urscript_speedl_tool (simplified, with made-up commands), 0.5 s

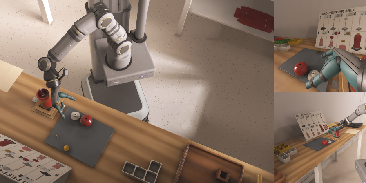R -210 1190 528, 68 67 -29, -39 0 -92, 60, tips 13 -10 103, 13 89 104, 5 37 63. Base. Camera 1265, 7 88 46, 100 -8 0

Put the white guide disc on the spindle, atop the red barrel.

speedl(in_tool([-0.001, 0.000, 0.021, 0.01, 0.00, -0.01]), a=5)
rq_move(153)
set_thumb([0.000, 0.040, 0.002])
set_index([-0.001, -0.037, 0.005])
set_middle([0.000, 0.000, 0.000])
set_base([0.000, 0.000, 0.000])
